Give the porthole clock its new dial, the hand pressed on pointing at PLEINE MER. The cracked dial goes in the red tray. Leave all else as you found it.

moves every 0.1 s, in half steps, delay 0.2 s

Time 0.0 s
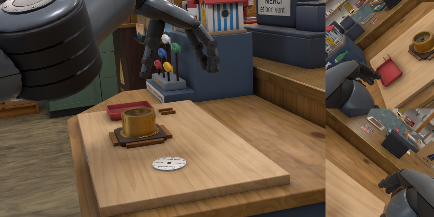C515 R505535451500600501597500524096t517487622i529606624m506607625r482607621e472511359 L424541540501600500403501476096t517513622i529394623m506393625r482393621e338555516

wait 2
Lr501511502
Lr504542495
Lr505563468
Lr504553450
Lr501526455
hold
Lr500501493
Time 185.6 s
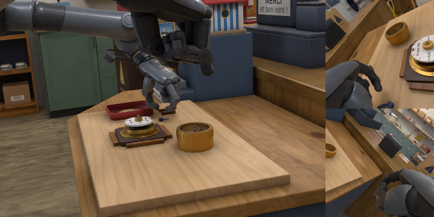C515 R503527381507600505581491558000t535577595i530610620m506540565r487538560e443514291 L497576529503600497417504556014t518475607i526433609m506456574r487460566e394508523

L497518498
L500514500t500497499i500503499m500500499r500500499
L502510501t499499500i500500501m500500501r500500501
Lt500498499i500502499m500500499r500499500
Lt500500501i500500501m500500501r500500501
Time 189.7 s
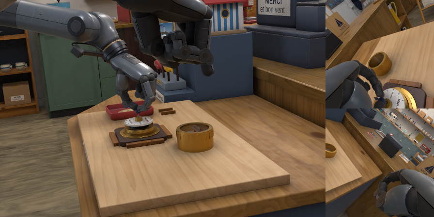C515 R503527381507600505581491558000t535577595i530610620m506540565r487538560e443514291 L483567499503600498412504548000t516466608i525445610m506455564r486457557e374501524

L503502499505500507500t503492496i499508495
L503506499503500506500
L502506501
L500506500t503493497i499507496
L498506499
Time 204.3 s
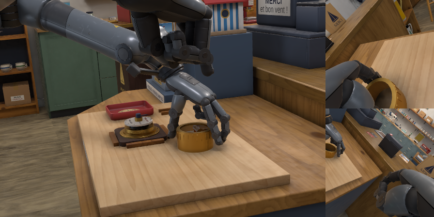C515 R503527381507600505581491558000t535577595i530610620m506540565r487538560e443514291 L514576477500600500410500544096t517510623i529398625m506397625r487460567e410503515

Lt500501500i500504500m500501500
Lt500497501i500498501m500499500r500500499
Lt501486501i500503501m500503500r500500497
Lt502471499i499512501m500513499
Li499513500r500500497
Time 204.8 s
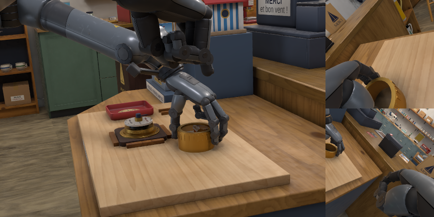C515 R503527381507600505581491558000t535577595i530610620m506540565r487538560e443514291 L514576477500600500410500544078t517499624i528406626m506405625r487460566e410503515

Lt501476498i499514500m500512499r500500497
Lr500500497
Li499514501r500500497
Lr500500497
L499496502
L500492500r500499497
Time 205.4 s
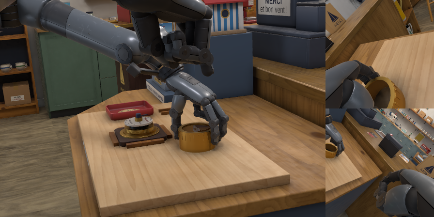C515 R503527381507600505581491558000t535577595i530610620m506540565r487538560e443514291 L514576477500600500410500544071t516495624i528407625m506408624r487460561e410503515

L500480500500486500500
L500464500503456499500
L498454499503434499500t502476498r500499499
L496448500500424500500
L494448503500418500500
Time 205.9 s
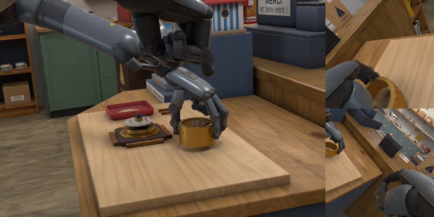C515 R503527381507600505581491558000t535577595i530610620m506540565r487538560e443514291 L514572477500600500404500530071t516495624i528407625m506408624r487459557e409500514

L487454511501416498500e505472484
L479466516501416498500e508474482
L472480516500416500500e516480480
L468488519500416500500e523484476
L463496525500416500500e522486478
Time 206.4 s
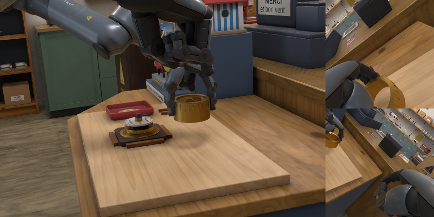C515 R503527381507600505581491558000t535577595i530610620m506540565r487538560e443514291 L511560479500600500410500456071t516495624i528407625m506408624r487458557e409492511

L456502528499416502500e521490480
L452504530501416503500e521492480
L452502530501416503500e520496482
L452502530501416503500t503476499r500499500e519498483
L452504530499416502500e517502487
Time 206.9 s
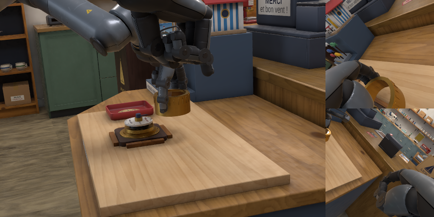C515 R503527381507600505581491558000t535577595i530610620m506540565r487538560e443514291 L500559486501600500469500405071t516495624i528407625m506408624r487458557e414489506

L453504529499416502500e513500489
L452504530499416502500e512484479
L452502530499416502500e510470471
L457502526499424502500e508470470
L474500513499454502500e505480480
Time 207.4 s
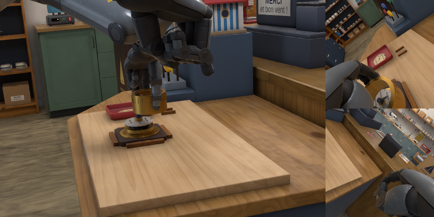C515 R503527381507600505581491558000t535577595i530610620m506540565r487538560e443514291 L488560495501600501545500411071t517495624i528407625m506408624r486457557e417487502

L491500504
hold
hold
L499500497499500502500
hold
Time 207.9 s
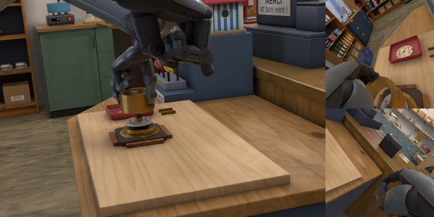C515 R503527381507600505581491558000t535577595i530610620m506540565r487538560e443514291 L482560499501600501574500433071t517495624i528407625m506408624r486457557e418483498

L501502498
L503510495
L503518495499500502500
L501524498
L500524500
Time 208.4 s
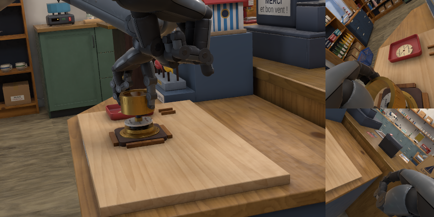C515 R503527381507600505581491558000t535577595i530610620m506540565r487538560e443514291 L482561498500600500574500433071t517495624i528407625m506408624r486457557e419484498

L500524500
L498522499
L498520499
L500514500
L500512500
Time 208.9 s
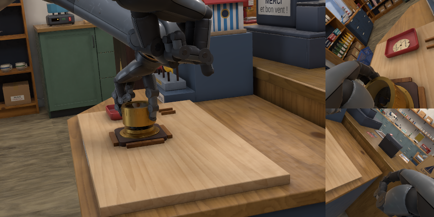C515 R503527381507600505581491558000t535577595i530610620m506540565r487538560e443514291 L483568498499600500574501433071t517495624i528407625m506408624r486457557e421486498

L499508502
hold
L500500500
hold
hold
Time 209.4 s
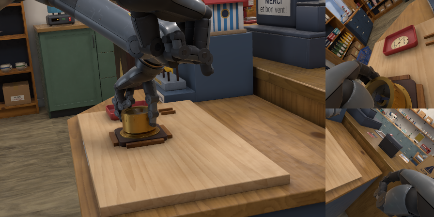C515 R503527381507600505581491558000t535577595i530610620m506540565r487538560e443514291 L482571498499600499574500433071t517495624i528407625m506408624r486457557e421488498

hold
L500502500
L500504500
hold
L500506500
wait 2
L500502500500542500500
L500498500500586500500e459478523
L498498499500602500500
L498500499500604500500
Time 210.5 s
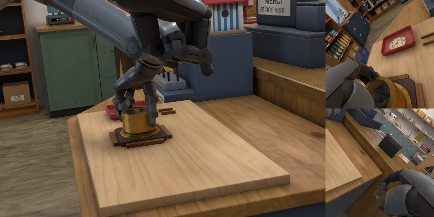C515 R503527381507600505581491558000t535577595i530610620m506540565r487538560e443514291 L482571498500600499558500419071t516495624i528407625m506408624r486457557e417485501

L500500500500604500500e424514560
L500500500498602499500e414536568
L500500500498602499500
L500500500498602499500e404542551
L499500502500602500500
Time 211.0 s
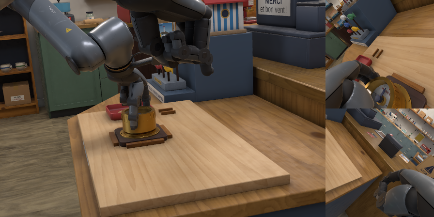C515 R503526381507600505581491558000t535577595i530610620m506540565r487538560e443514291 L482571498499600499474499403071t516495624i528407625m506408624r486457557e400488513

L499500502500602500500
L499500502497598501500
L500500500497594501500
L500500500498586499500
L500500500497574501500
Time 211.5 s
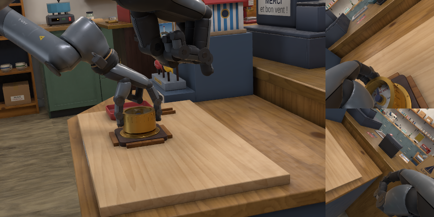C515 R503526381507600505581491558000t535577595i530610620m506540565r487538560e443514291 L481571498499600500403499474071t517495624i528407625m506408624r486457557e374498523

L500500500499568502500
L500500500499570502500
L500500500499572502500e530504501
L500500500499572502500e536516505
L500500500499584502500e553524505
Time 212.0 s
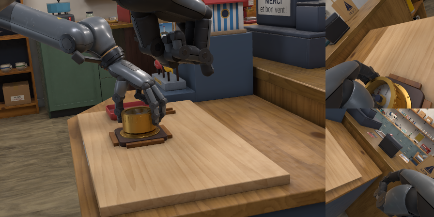C515 R503527381507600505581491558000t535577595i530610620m506540565r487538560e443514291 L482571499499600500407500536071t517495624i528407625m506408624r486457557e375498523

L501500498497596501500
L501500498497602501500
L501500498498604499500
L501500498498604499500e594522473
L501500498498604499500
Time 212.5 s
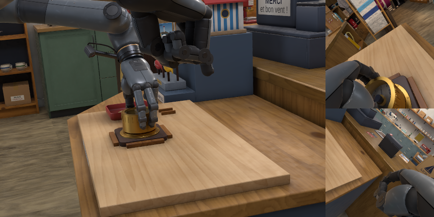C515 R503527381507600505581491558000t535577595i530610620m506540565r487538560e443514291 L482571499499600500463500593071t517495624i528407625m506408624r486457557e391503523

L499500497500604500500
L499500497499598502500e574514460
L499500497499564502500
hold
hold
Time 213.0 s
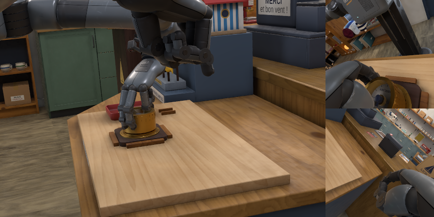C515 R503527381507600505581491558000t535577595i530610620m506540565r487538560e443514291 L483571499500600499556501583071t517496624i528407625m506408625r486457557e414509514

hold
Lt500480499i500510500m500508499
Lt500492500i500504500m500503500
Lt500501500i500499500m500499500
hold
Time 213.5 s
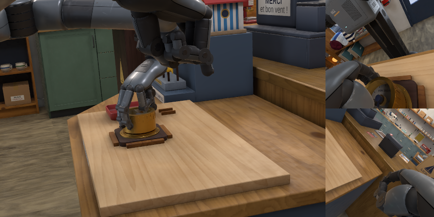C515 R503527381507600505581491558000t535577595i530610620m506540565r487538560e443514291 L483571499500600500564500577072t517496624i528408625m506408625r486457557e416509513

Lt501501500i500498500m500498500
L500500500500502500500t500501500i500498500m500497500
Lt500505500i501495500m500494500r500500501
Lt500513498i501490499m500489500r500501505
L499500502t500511499r500503507
Lr500502507
Lr500501505
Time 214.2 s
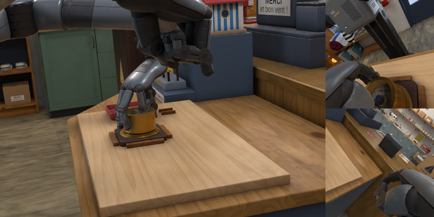C515 R503527381507600505581491558000t535577595i530610620m506540565r487538560e443514291 L483571499500600500564501576087t517504624i528400625m506401625r486457558e416509513

L500500500r500500503
hold
Lr500500501
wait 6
L500500500500494500500
L499498497502460501500
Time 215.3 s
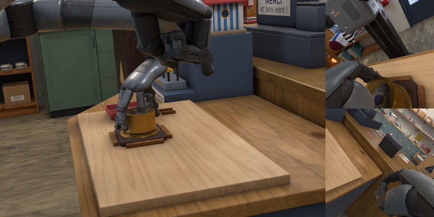C515 R503527381507600505581491558000t535577595i530610620m506540565r487538560e443514291 L483571499500600500564501577096t517511622i529395624m506395625r487459566e416509513

L496496495502422501500e443484531
L495494497500402500500
L497494501500396500500
L499496502500396500500e408474528
L500498500501396498500
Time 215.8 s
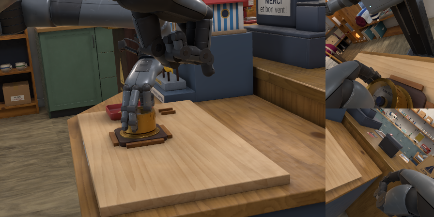C515 R503527381507600505581491558000t535577595i530610620m506540565r487538560e443514291 L482571498499600500521500598096t517511622i529395624m506395625r487459566e406507519

L500496500501398498500
L499496502500400500500
L499498502501410498500
L500500500501420498500
L501498498501424498500
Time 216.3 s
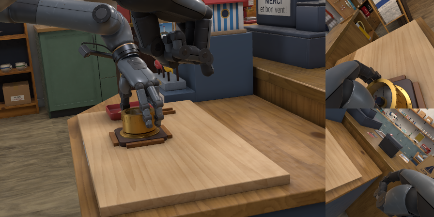C515 R503527381507600505581491558000t535577595i530610620m506540565r487538560e443514291 L482570499498600500431499573096t517511622i529395624m506395625r487459566e382502524

L501498498501426498500
L501498498501426498500
L501500498501424498500e500498500
L501500498501414498500
L501498498503406499500
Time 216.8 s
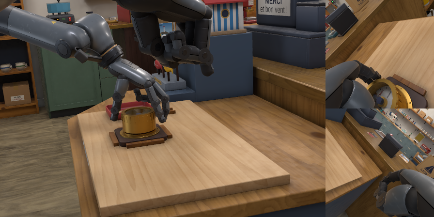C515 R503527381507600505581491558000t535577595i530610620m506540565r487538560e443514291 L482570498498600500400498502096t517511622i529395624m506395625r487459566e374502524

L500500500503400499500
L502500501503398499500e579488488
L503500499502396501500
L501498498502396501500
L498500499502396501500e593494466
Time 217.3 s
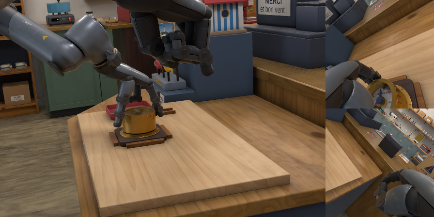C515 R503527381507600505581491558000t535577595i530610620m506540565r487538560e443514291 L482570498499600499430499429096t517511622i529395624m506395625r487459566e385500523

L500500500502398501500
L501498498502398501500e581500459
L499500497501396503500e574488453
L499500497499398502500e567466440
L499500497499408502500e553456436
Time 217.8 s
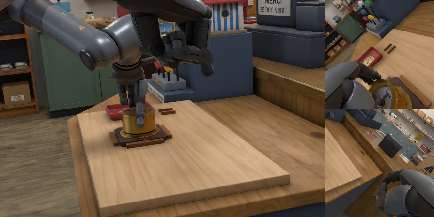C515 R503527381507600505581491558000t535577595i530610620m506540565r487538560e443514291 L482570499500600500520500402096t517511622i529395624m506395625r487459566e409499514

L499496497500444500500
hold
L497500501499498502500
hold
hold
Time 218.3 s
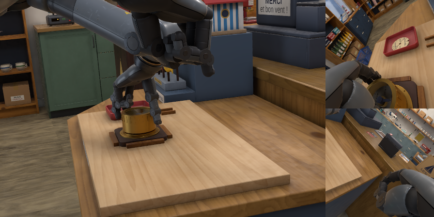C515 R503527381507600505581491558000t535577595i530610620m506540565r487538560e443514291 L482570498500600500575500433096t517511622i529395624m506395625r487459566e419493503

hold
L501500498t500498501
L502500501501502498500t500490501i499506501m500506500e502490492
L502498501t500484501i499511501m500512500e502486489
Lt500488500i499513500m500512500
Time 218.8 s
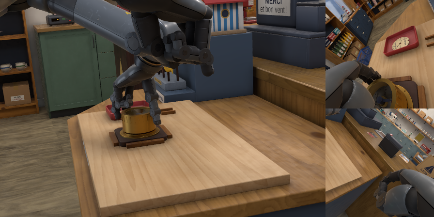C515 R503527381507600505581491558000t535577595i530610620m506540565r487538560e443514291 L482570498499600499574500433096t517511623i529395624m506395625r487459566e420493503

Lt500502501i499510500m500511500
Lt500502500i500499500m500501500
L500498500501506498500t500498500i500500501m500502500r500500498
L502498497501542498500t500487502i500502501m500503500r500500497e484482504
L503500499500582500500t500487502m500505500
